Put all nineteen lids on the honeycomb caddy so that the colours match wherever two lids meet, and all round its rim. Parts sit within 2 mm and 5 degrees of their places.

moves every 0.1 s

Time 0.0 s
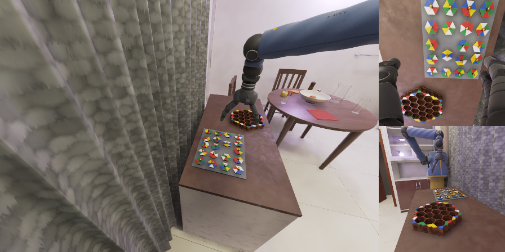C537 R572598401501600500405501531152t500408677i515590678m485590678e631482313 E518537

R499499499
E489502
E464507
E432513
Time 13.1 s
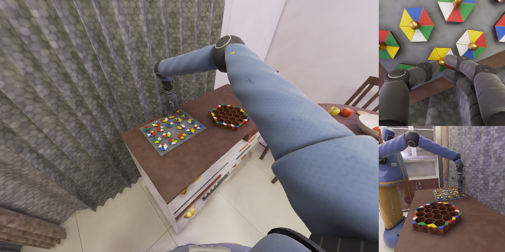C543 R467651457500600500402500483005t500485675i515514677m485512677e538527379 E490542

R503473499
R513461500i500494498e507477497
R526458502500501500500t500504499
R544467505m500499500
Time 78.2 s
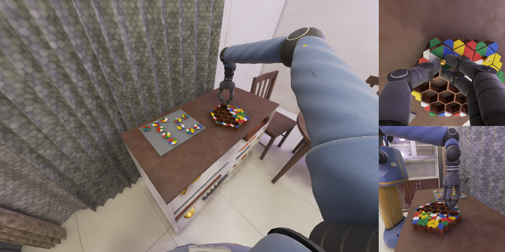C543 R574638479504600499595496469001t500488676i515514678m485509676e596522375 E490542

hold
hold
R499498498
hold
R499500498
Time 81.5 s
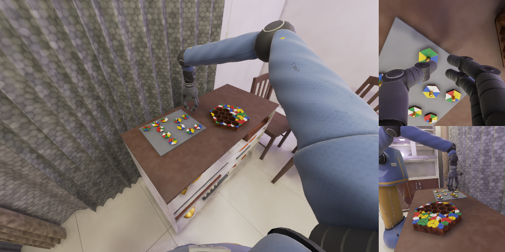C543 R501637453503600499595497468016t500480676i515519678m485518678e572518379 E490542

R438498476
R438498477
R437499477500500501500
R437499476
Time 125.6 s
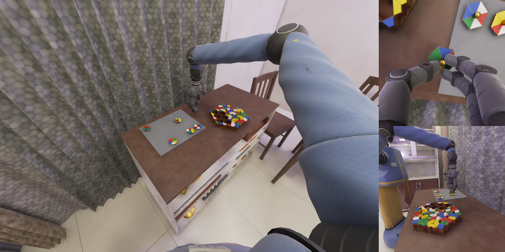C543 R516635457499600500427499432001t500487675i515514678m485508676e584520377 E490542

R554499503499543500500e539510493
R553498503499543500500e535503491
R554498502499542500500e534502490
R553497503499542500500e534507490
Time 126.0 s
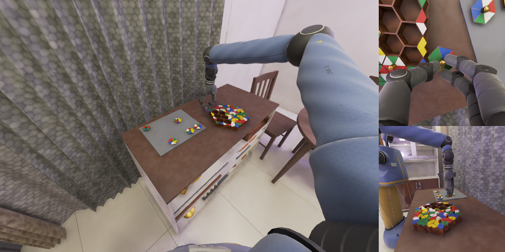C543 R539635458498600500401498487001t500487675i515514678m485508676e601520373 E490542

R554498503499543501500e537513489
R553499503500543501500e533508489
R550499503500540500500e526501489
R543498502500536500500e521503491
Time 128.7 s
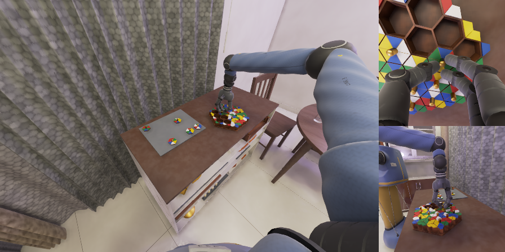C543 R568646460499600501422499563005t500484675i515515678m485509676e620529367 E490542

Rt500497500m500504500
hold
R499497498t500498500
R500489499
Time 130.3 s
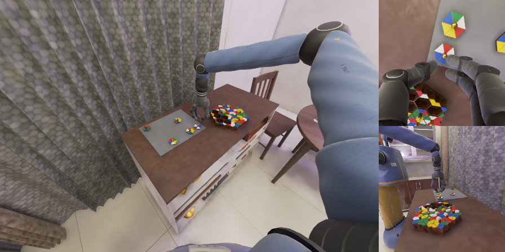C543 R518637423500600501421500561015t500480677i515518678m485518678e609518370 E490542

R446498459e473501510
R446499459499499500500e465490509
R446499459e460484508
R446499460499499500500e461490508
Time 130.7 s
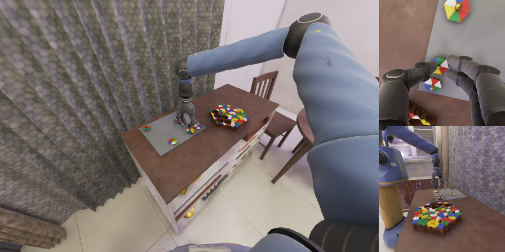C543 R496637407501600501420500560015t500480677i515518678m485518678e594513374 E490542

R448501461e463501509
R455507466
R464512472500499501500
R478515483
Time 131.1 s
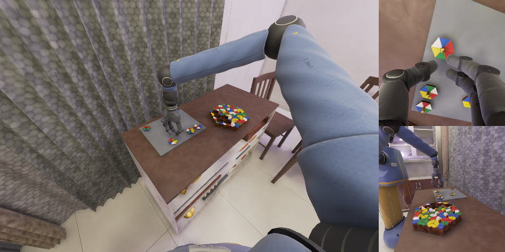C543 R479641394500600501420500559015t500480677i515518678m485518678e580515377 E490542

R490515492
R497509497
R499502498
hold
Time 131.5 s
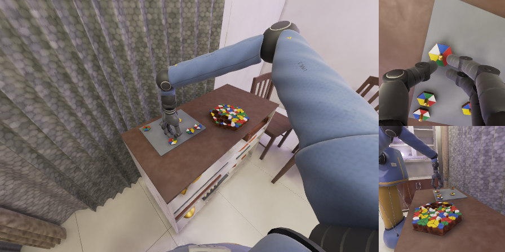C543 R477645393500600500420500559015t500480677i515518678m485518678e577518378 E490542

hold
R500506498
R500514498t500503499i500498499m500497499e497508502
R500516498t500503500i500497500m500497500
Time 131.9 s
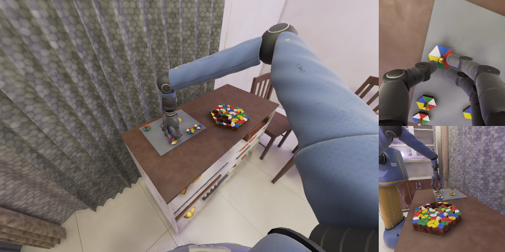C543 R477649393500600500419500559013t500481676i515517678m485517678e577520379 E490542

R500512498i500499500m500498500
R500506498t500504499i500497499m500497499
Rt500501500i500499500m500499500
R499499499t500502499i500498499m500498499
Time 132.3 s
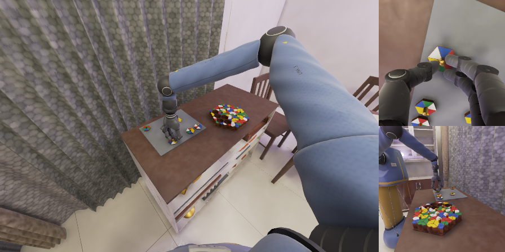C543 R478651392500600500419500559008t500484676i515515677m485515677e577522379 E490542

Rt500504498i500497499m500497499
Rt500506498i500495499m500495499
R499496499m500496499
R500486500
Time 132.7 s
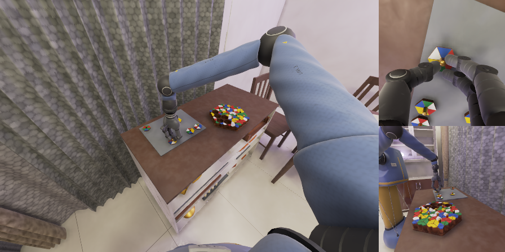C543 R478651392500600500419500559003t500487675i515515678m485511676e577522379 E490542

R503474501500499499500i500494498m500498499
R513464507500496499500t500504499
R526463514500492500500e526477490
R541473524500488501500m500499500e537481488
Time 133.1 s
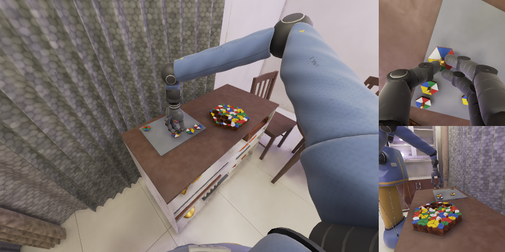C543 R483639396500600501416500554002t500487675i515514678m485510676e584513376 E490542

R551487530500486500500t500505498i500493498m500499500e542490488
R555496533500485500500e541497488
R555498533500485500500m500499500e539498488
R555498533501484500500e536499488
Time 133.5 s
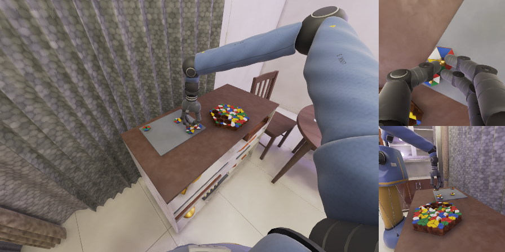C543 R508636411499600500406499533002t500487676i515514678m485509676e601510371 E490542

R555498533501484500500e534500488
R556498533501485500500e532500487
R556498533501485500500e527500488
R555499532501485500500e523502490
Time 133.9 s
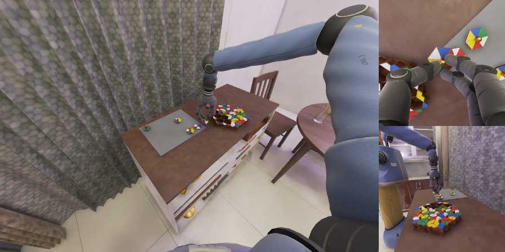C543 R529635424498600500401498513001t500487676i515514678m485508676e615509365 E490542

R555498533501485500500e520501491
R556498533501484500500e519507493
R555498532501484499500e519516495
R552500529501486499500e515516497
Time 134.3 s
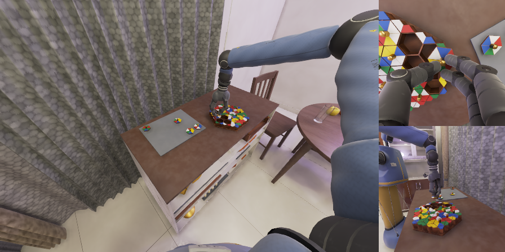C543 R556635440497600499401497488001t500487676i515514678m485508676e624511361 E490542

R545499527501487500500e507506498
R534500521501490500500e502503500
R522502513501494499500
R510505505
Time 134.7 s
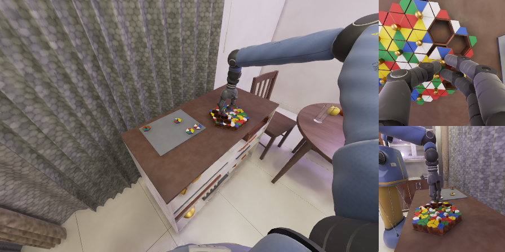C543 R568637447497600499403497476001t500487676i515514678m485508676e626513360 E490542

R503505501
R499503499
hold
hold
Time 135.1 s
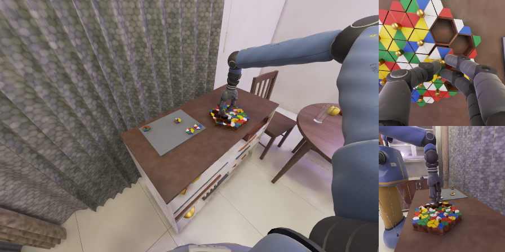C543 R569639448498600499403498476001t500487676i515514678m485508676e627514360 E490542

hold
R500508500498499501500i500492497e499516505
R501516500497497502500e500526507
R501518500
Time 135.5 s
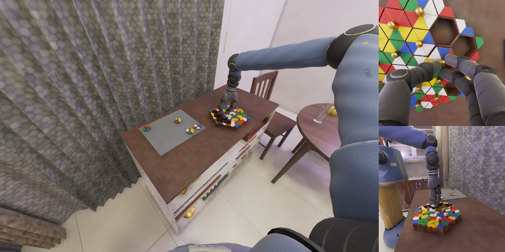C543 R569642448496600497403496474001t500487676i515514678m485508676e627519362 E490542

R500511500t500503499i500494498
R498505498t500501500i500498499
R498502497t500499500i500501500m500501500
R498501498t500498500i500502500m500503500
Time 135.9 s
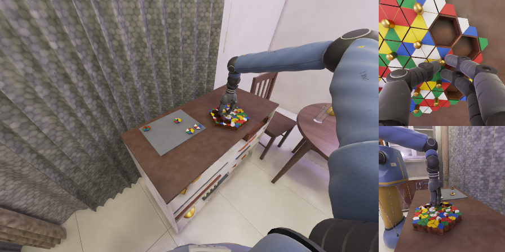C543 R569646448496600497404495474003t500486676i515515678m485508676e627522362 E490542

Rt500497500i500504500m500504500
R499499498t500497500m500504500
Rt500497500i500502500
R500497498
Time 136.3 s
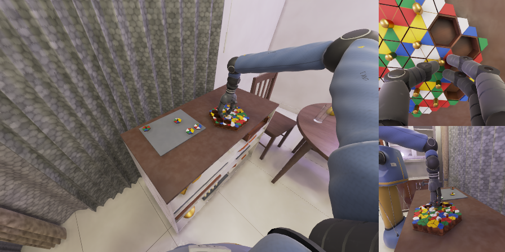C543 R569646448496600497404495474009t500484675i515518678m485512676e627522362 E490542

R500489499t500498500
R498480499t500498500m500502501
R488476495m500504501
R476480490t500499501m500504502
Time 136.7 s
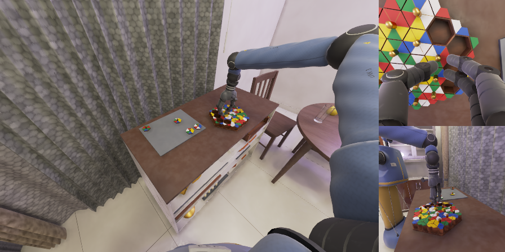C543 R566639447496600497404495474013t500481676i515518678m485515676e627519361 E490542

R460487484t500499501m500504502
R447494479e480497510
R440498477501500499500e474497513
R439498477501500498500m500501500e472500514
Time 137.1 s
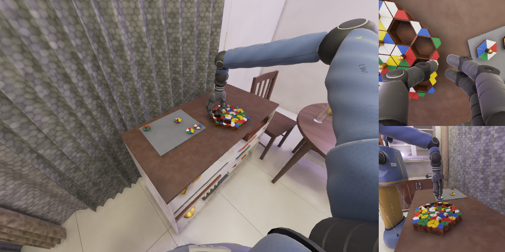C543 R545637439497600498404497474015t500480677i515518678m485518678e620516364 E490542

R440499476501500498500e471501514
R442501477501500499500e469502514
R449506479501500499500e471505513
R460512483e475509512
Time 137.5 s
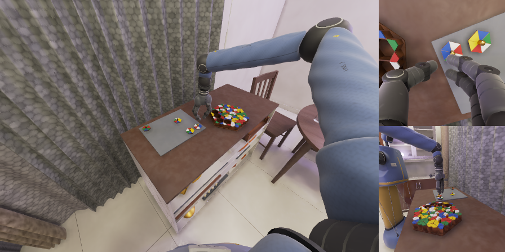C543 R525639431500600499404499474015t500480677i515518678m485518678e608516370 E490542

R476515489
R489515495500500500500
R496508498
hold
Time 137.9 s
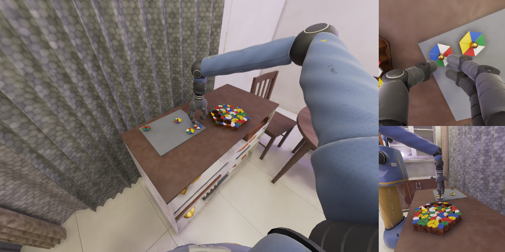C543 R518645428500600500404500474015t500480677i515518678m485518678e603519372 E490542

hold
hold
R501506499
R502514499t500503499i500498499m500497499
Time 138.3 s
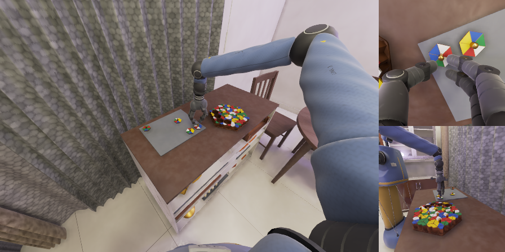C543 R518646428500600500404500474015t500480677i515518678m485518678e603520373 E490542

R501516499t500503500i500497500m500497500
R500512499t500502500i500499500m500499500
R499506499t500504498i500497499m500497499
Rt500501500i500499500m500499500
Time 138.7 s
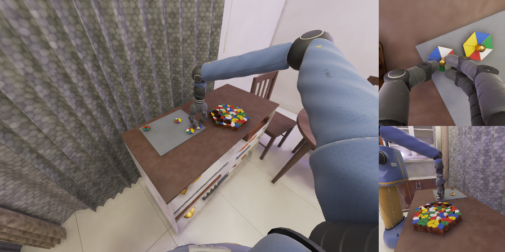C543 R518651428500600499404500474010t500483676i515516678m485516678e603523373 E490542

Rt500502500i500498500m500498500
Rt500504499i500497499m500497499
Rt500506497i500495498m500495498
R500496499
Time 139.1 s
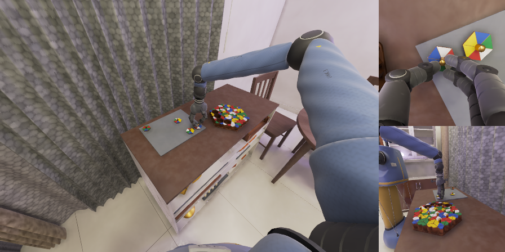C543 R518651428500600500404500474004t500487675i515514677m485512676e603523373 E490542

R500486499t500505498i500495498
R503474499501498500500e503486496
R516464500501490500500t500503499e513478490
R531461501500481500500e523475485
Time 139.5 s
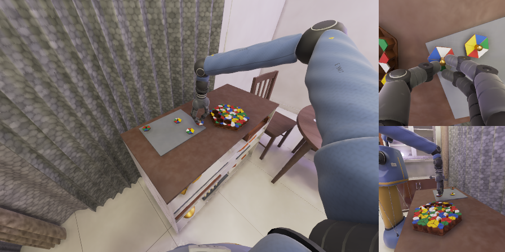C543 R521643428500600501405500468003t500487675i515514677m485510676e606517371 E490542

R548472503499472500500e531481482
R559486506499465500500e535488481
R565497506499463500500e535493481
R565498506499463500500t500503499e532493481
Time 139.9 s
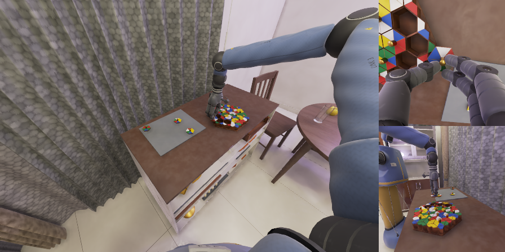C543 R548636431499600499434498425003t500487675i515514677m485510676e621511362 E490542

R560498505500464500500e531502483
R553498504500467499500e529510486
R540501503500476499500
R527504502500486499500
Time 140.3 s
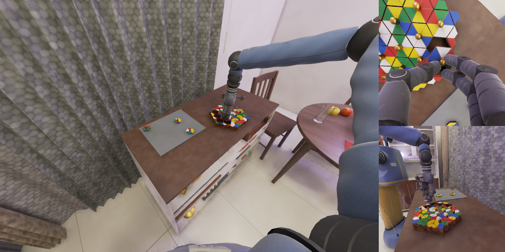C543 R567636433499600498468498405003t500487675i515514677m485510676e633512356 E490542

R513505501500494499500
R503505499
R499503499
hold
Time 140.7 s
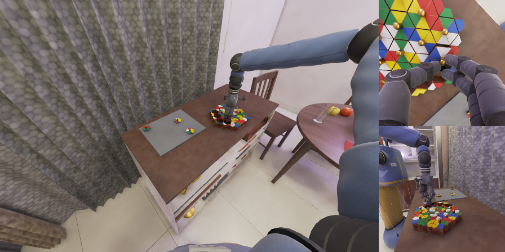C543 R571639433500600497473497404003t500487675i515514677m485510676e634513355 E490542

hold
hold
R498508499
R498517499499500499500
R498518499i500494498
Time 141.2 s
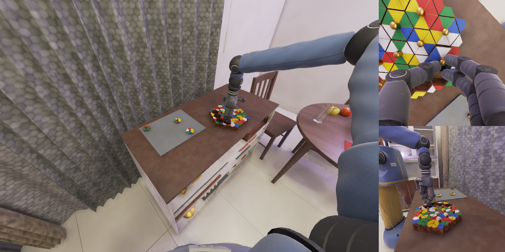C543 R570643434501600497473497404003t500487675i515514677m485510676e633515357 E490542

R498511499t500502499i500496499
R499506498t500501500i500499500
R499503497t500499500i500501500m500501500
Rt500498500i500502500m500502500
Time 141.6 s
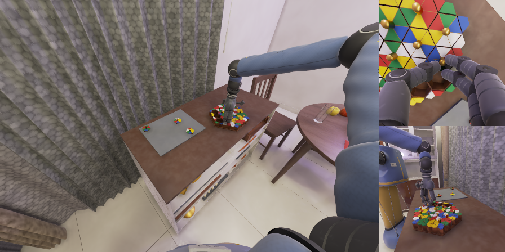C543 R570647433501600496473497404004t500486675i515515677m485510676e633517357 E490542

Rt500498500m500503500
Ri500502500
R499499499t500499500i500501500
R499498499
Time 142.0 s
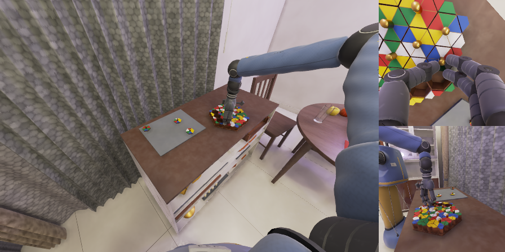C543 R570647433501600497473497404008t500485675i515517677m485513676e633517358 E490542

R499489499
R498480499t500499500e499491498
R488476496m500501500e494488500
R475479492t500498501i500501500m500503501e489491504
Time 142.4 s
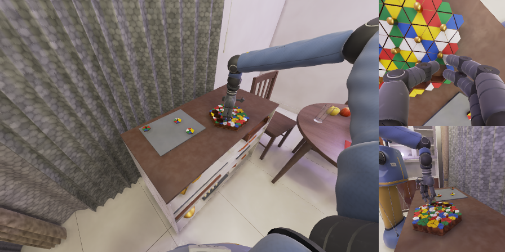C543 R567640433501600497473497404009t500484675i515517677m485513676e632513357 E490542

R457486488500500500500t500497501m500504502e482496510
R444494484m500504502e474498515
R437498482500500500500t500498501i500501501e470500517
R437498482m500502501e468501517
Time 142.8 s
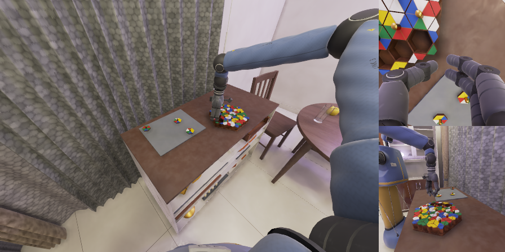C543 R547637427501600497473498404014t500481676i515518678m485517678e622511362 E490542

R437498481501500501500e467502517
R437498481e465502517
R437499482501500501500e463504517
R439501483e461504516
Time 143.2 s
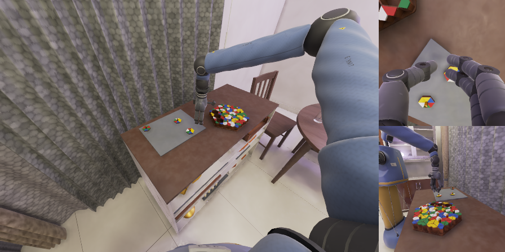C543 R518638419501600499473499404015t500480677i515518678m485518678e607511369 E490542

R447506484501500501500
R458512487
R474516491
R488514496501500500500
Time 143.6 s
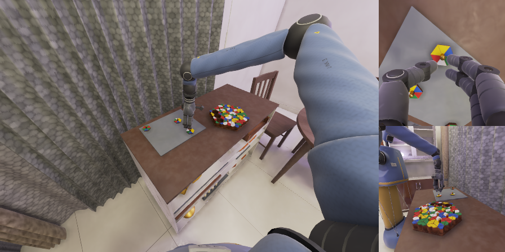C543 R504642415500600499473499404015t500481677i515518678m485518678e595514374 E490542

R497508498
R499502498
hold
hold
R499506499i500499500m500499500
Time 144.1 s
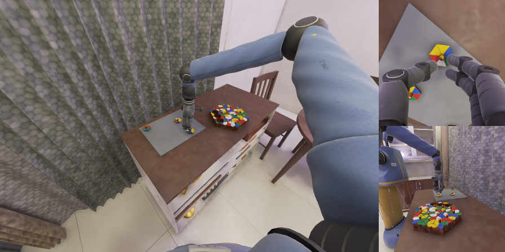C543 R503645415500600500473500404015t500480677i515518678m485518678e594515374 E490542

R499513500t500503499i500497499m500497499
R499516500t500503500i500496500m500496500
R499512499t500502499i500498499m500498499e499507502
R499506498t500504499i500496499m500497499
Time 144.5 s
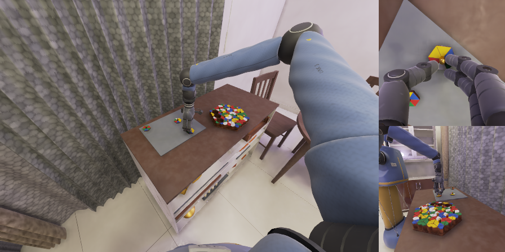C543 R503650415500600500473500404010t500483676i515516678m485515678e593519375 E490542

Rt500507498i500494498m500495498
Rt500507498
R500497499
R500489499i500494498m500497499
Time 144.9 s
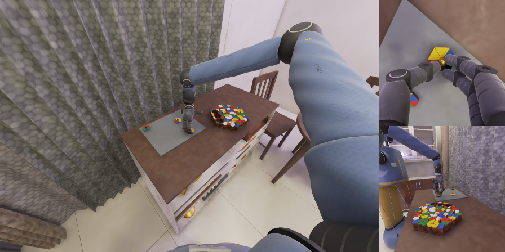C543 R503651415500600500473500404003t500487675i515514678m485511676e593518375 E490542

R501479500500502500500m500498500
R506469506500511500500
R514464513500522500500
R525470523499533500500i500493498e518496494
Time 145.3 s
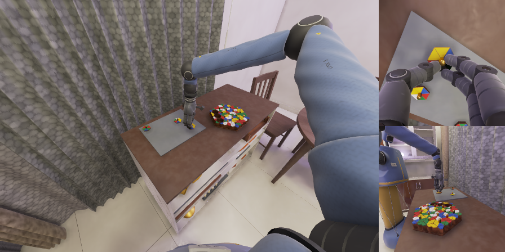C543 R506640418500600500458500409002t500487675i515514678m485509676e597514373 E490542

R533482530499541500500e519504495
R537492535499544500500t500504499m500499500e518511497
R537497535499544500500e517515498
R538498535499544500500e516515498
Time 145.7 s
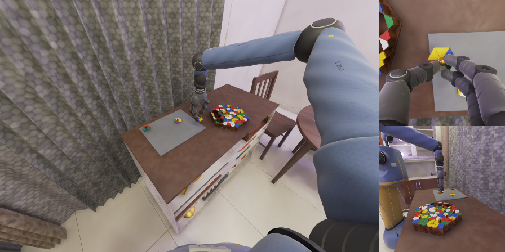C543 R518636430499600499418499443002t500487675i515514678m485509676e605517371 E490542

R538499534500544500500e511508498
R538498535500545500500e507503498
R538498535500545500500e506506499
R538498535501544500500e507513500
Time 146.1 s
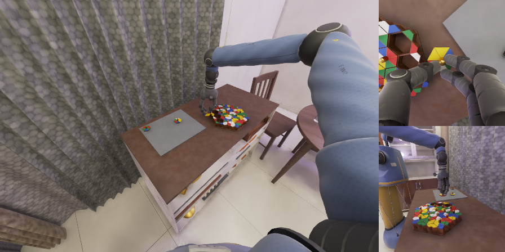C543 R537636447498600499401498513002t500487676i515514678m485508676e610519370 E490542

R537499534501543500500e506516501
R535499532501542500500e503516502
R531499528500538500500e497505502
R523500521501528500500e494501503
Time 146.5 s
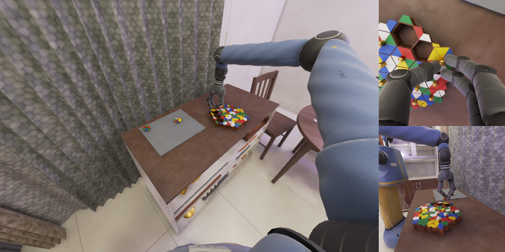C543 R550636459497600501422497562002t500487676i515514678m485508676e611523370 E490542

R515502514501516500500
R508505506501507499500
R502506501
hold
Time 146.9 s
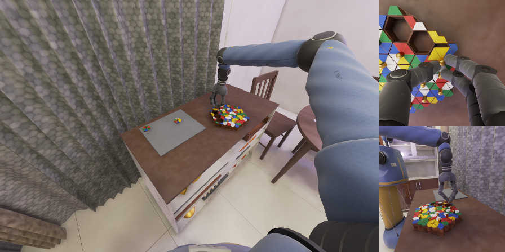C543 R556638465497600502437497578002t500487676i515514678m485508676e611524370 E490542

R499500498
hold
hold
R499507498500502501500
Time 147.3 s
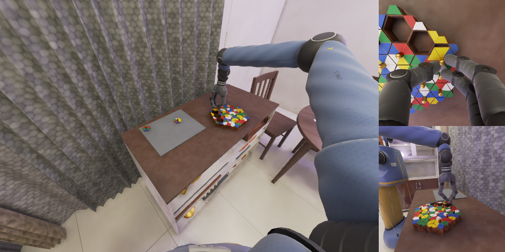C543 R556639465498600502437497578002t500487676i515514678m485508676e611524370 E490542

R499516497499504502500
R500517497
R499510499i500494498
R498505498t500501500i500498500
